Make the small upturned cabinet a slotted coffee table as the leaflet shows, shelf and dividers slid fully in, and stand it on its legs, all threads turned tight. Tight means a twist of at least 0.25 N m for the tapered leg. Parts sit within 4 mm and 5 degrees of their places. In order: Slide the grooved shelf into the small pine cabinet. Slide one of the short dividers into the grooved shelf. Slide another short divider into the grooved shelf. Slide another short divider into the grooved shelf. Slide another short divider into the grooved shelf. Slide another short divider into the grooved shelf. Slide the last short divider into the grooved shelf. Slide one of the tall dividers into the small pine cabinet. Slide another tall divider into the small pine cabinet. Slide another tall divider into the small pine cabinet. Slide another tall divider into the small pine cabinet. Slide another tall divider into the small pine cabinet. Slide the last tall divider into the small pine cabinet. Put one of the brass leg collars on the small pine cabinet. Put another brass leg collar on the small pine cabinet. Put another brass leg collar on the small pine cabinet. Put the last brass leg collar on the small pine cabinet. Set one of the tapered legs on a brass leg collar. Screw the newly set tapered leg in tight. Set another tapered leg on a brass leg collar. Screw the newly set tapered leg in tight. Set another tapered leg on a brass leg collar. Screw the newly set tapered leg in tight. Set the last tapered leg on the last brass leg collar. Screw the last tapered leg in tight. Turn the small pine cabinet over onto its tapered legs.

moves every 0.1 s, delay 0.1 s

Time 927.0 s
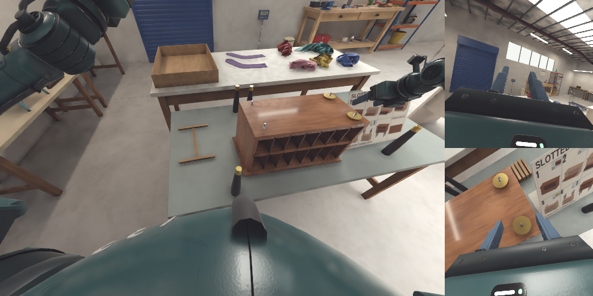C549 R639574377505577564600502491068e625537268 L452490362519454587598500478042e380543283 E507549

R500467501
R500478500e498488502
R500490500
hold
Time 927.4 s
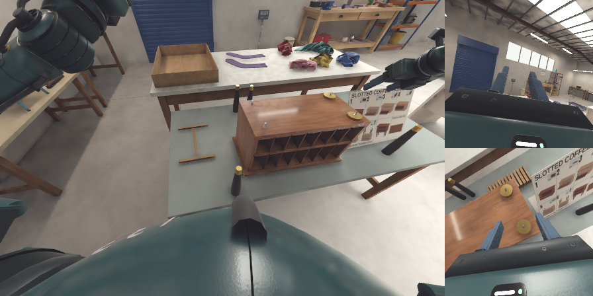C549 R639563377505577564600502491068e624531269 L452489362519454587598500478042e380543283 E507549

hold
hold
hold
B499502500
R500500500 B496506499
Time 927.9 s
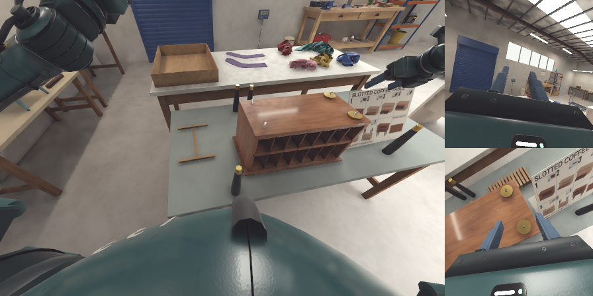C549 R639563377504577564600502491068e624531269 L452489362519454587598500478042e380543283 E507549

B494510498
B492514498
B490518497
B488521496
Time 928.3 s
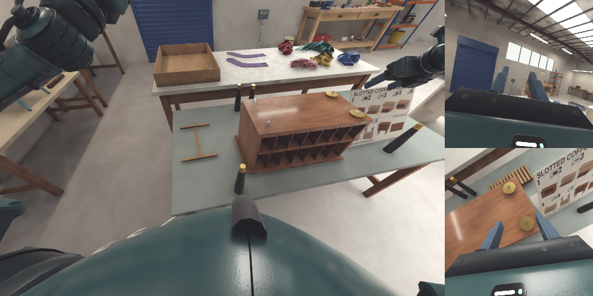C549 R639563377504577563600502491068e624531269 L452489362519454587598500478042e379543283 E507549

B486524496
B484527496
B482530495
B481532495
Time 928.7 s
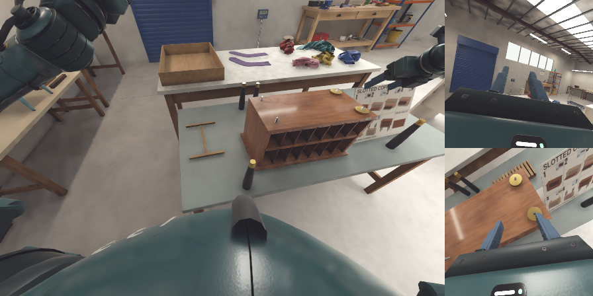C549 R639563377504577564600502491068e624531269 L452489362519454587598500478042e380543283 E507549

B480534495
B479536494
B478537494
B478537494
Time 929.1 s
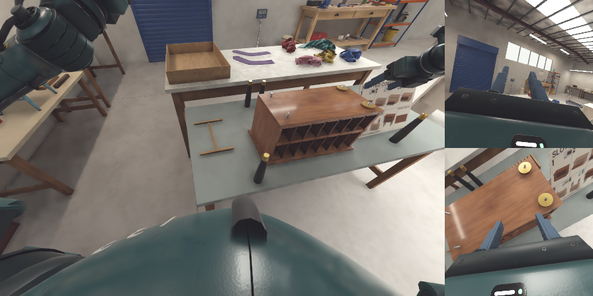C549 R639563377504577564600502491068e624531269 L452489362519454587598500478042e380543283 E507549

B478538494
B478539494
B478538494
B478537494
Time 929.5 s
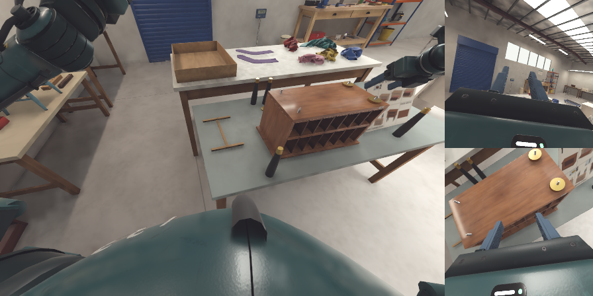C549 R639563377504577564600502491068e625531269 L452489362519454587598500478042e380543283 E507549

B478536494
B479535494
B481533495
B483530495
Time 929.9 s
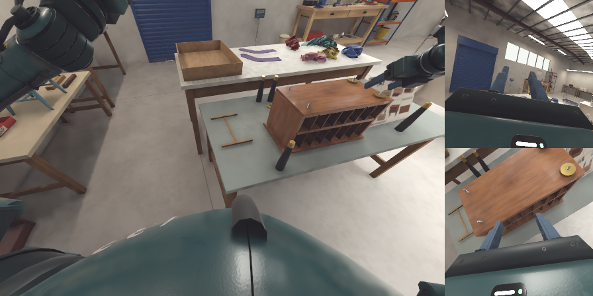C549 R639562377504577564600502491068e625531269 L452489362519454587598500478042e380543283 E507549

B484528495
B485525496
B487522497
B490518497
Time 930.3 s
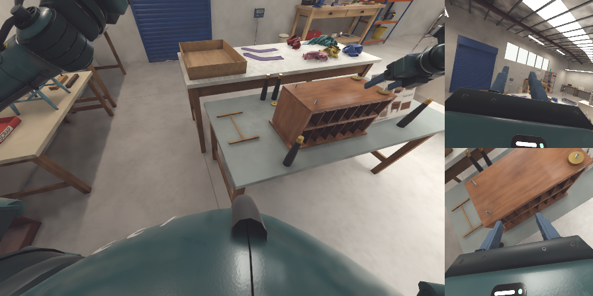C549 R639562377505577564600502491068e625531269 L452489362519454587598500478042e380543283 E507549

B492514497
B494510498
B496507499
hold
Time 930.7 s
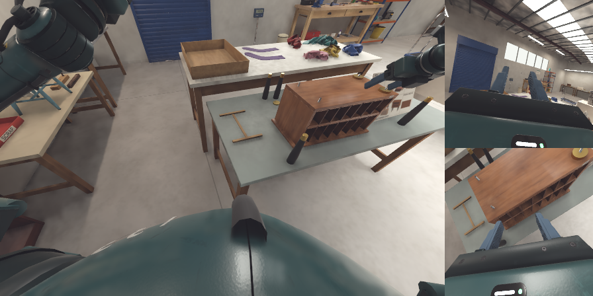C549 R639563377504577564600502491068e624531269 L452489362519454587598500478042e380543283 E507549

B500502500
B502505499
B504511498
B506516498
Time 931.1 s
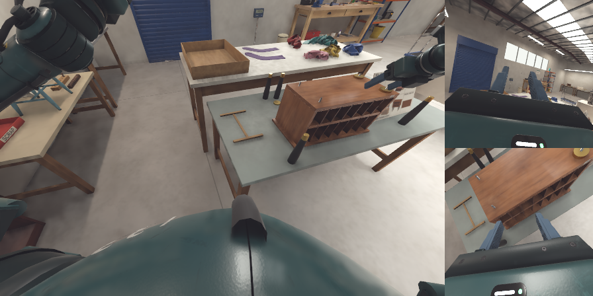C549 R639563377504577564600502491068e624531269 L452489362519454587598500478042e379543283 E507549

B507521497
B508525496
B510528496
B511530495
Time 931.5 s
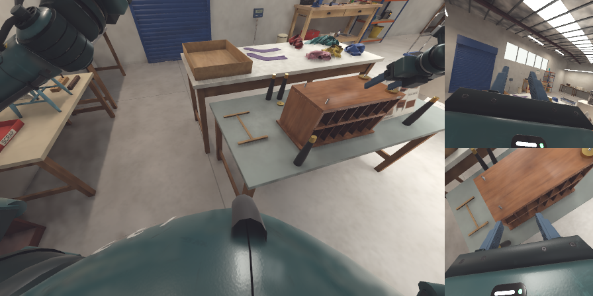C549 R639563377504577564600502491068e624531269 L452489362519454587598500478042e380543283 E507549

B512532495
B512535494
B513536494
B514537494
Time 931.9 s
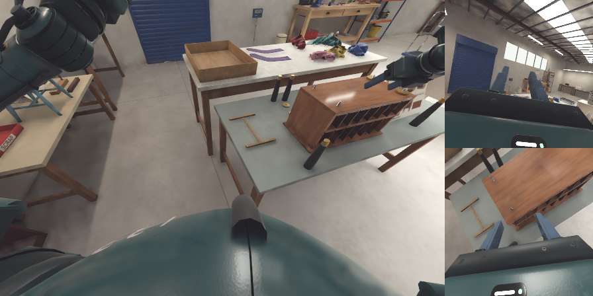C549 R639563377504577564600502491068e624531269 L452489362519454587598500478042e380543283 E507549

B514537494
B513537494
B513536495
B512534495
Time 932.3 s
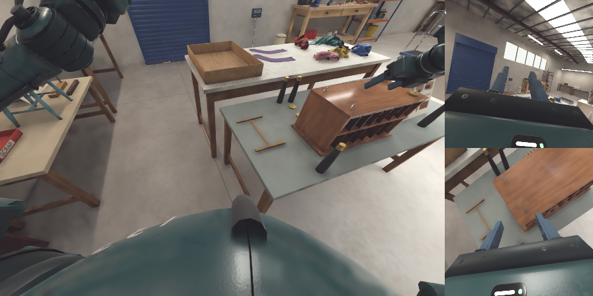C549 R639563377504577564600502491068e624531269 L452489362519454587598500478042e380543283 E507549

B511531495
B510529495
B510526496
B508522497
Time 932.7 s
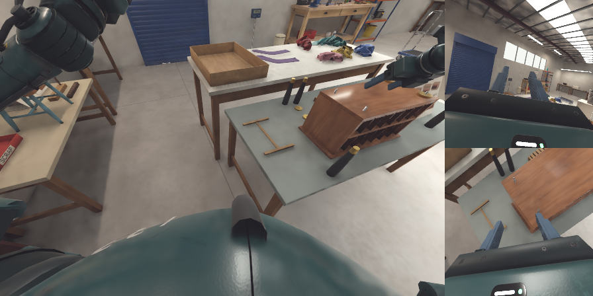C549 R639563377504577564600502491068e624531269 L452489362519454587598500478042e380543283 E507549

B507518497
B505514497
B503509498
B501504500
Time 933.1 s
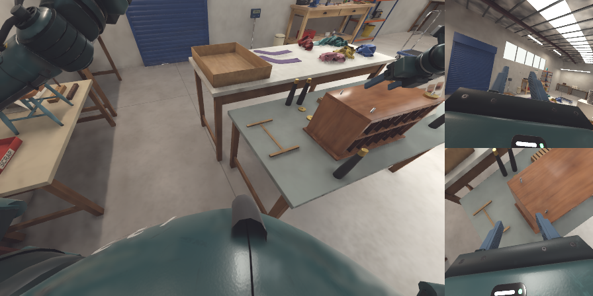C549 R639563377505577563600502491068e625531269 L452489362519454587598500478042e380543283 E507549

B503502500
B507503499
B514506498
B521510497
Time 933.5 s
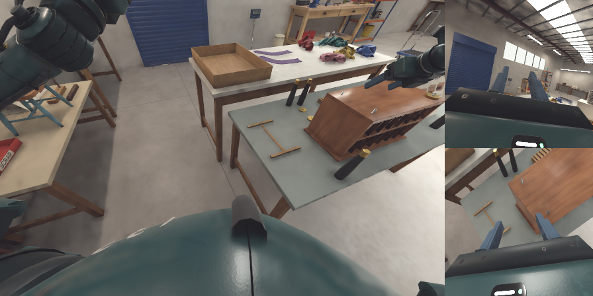C549 R639563377504577564600502491068e624531269 L452489362519454587598500478042e380543283 E507549

B528513495
B534516494
B540518494
B545520494
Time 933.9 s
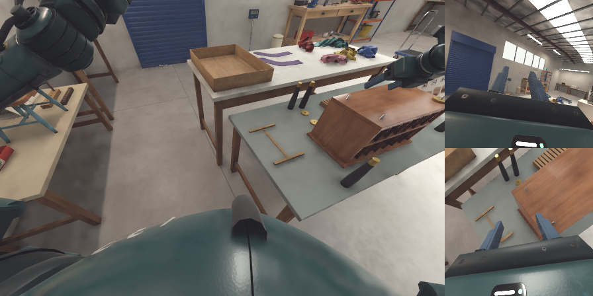C549 R639563377504577564600502491068e624531269 L452489362519454587598500478042e380543283 E507549

B549522493
B553524491
B557526491
B561527491
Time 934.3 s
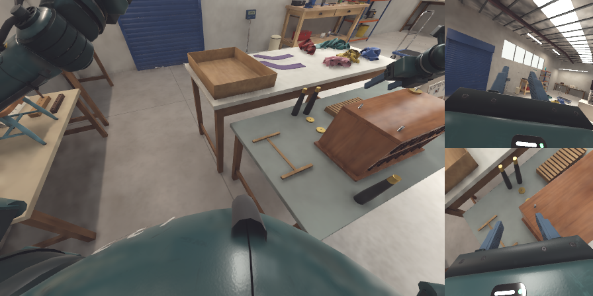C549 R639563377504577564600502491068e624531269 L452489362519454587598500478042e380543283 E507549

B562528490
B564529489
B565529490
B566529490
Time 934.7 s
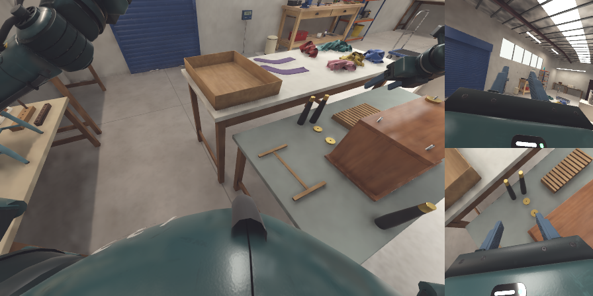C549 R639563377504577564600502491068e624531269 L452489362519454587598500478042e380543283 E507549

B565529490
B563528490
B562528490
B560527491
